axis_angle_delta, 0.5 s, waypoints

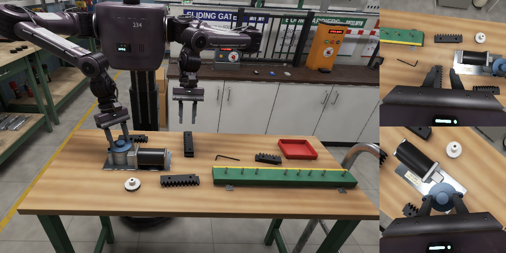R 476 0 82, 23 21 -95, 69 -72 0, 50. L 449 251 167, 38 0 -93, 0 -100 1, 35. Base. Camera 1147 228 587, -84 4 -54, 2 100 5

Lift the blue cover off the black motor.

right position: 0.0 0.0 0.1; rotation: 0.52 0.85 0.03 0.5; gripper: 0.3
left position: 0.0 0.0 0.0; rotation: 1.00 0.07 0.07 0.1
base: 0.0 0.0 0.0
